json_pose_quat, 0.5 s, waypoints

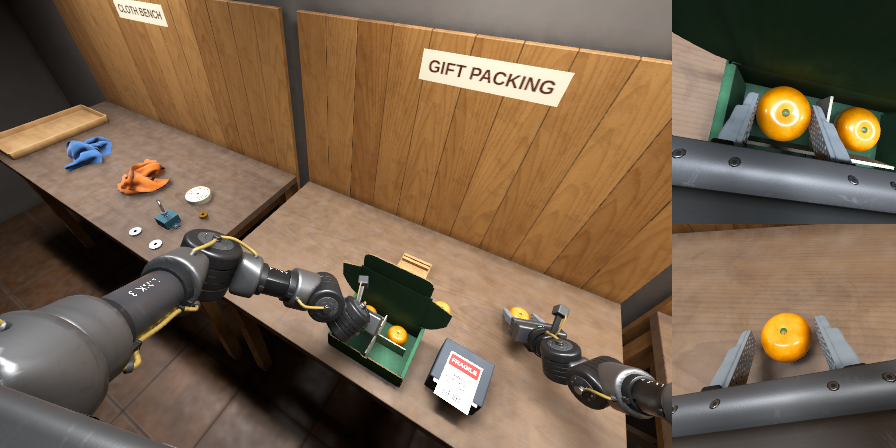R 668 -374 33, 82 4 -57, 5 -100 0, 64. L 553 44 50, 55 -16 -82, -29 -96 0, 54. Base. Head 15 45. Camera 130 21 819, 68 18 -71, 26 -97 0
{"right": {"position": [0.668, -0.374, 0.033], "rotation": [0.012, -0.887, -0.023, -0.462], "gripper": 0.064}, "left": {"position": [0.553, 0.044, 0.050], "rotation": [0.042, 0.943, -0.142, 0.298], "gripper": 0.054}, "base": [0.000, 0.000, 0.000], "head": [0.260, 0.786]}

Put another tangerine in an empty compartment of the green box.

{"right": {"position": [0.673, -0.372, 0.021], "rotation": [0.013, -0.887, -0.024, -0.462], "gripper": 0.052}, "left": {"position": [0.552, 0.044, 0.027], "rotation": [0.043, 0.943, -0.142, 0.298], "gripper": 0.069}, "head": [0.260, 0.788]}
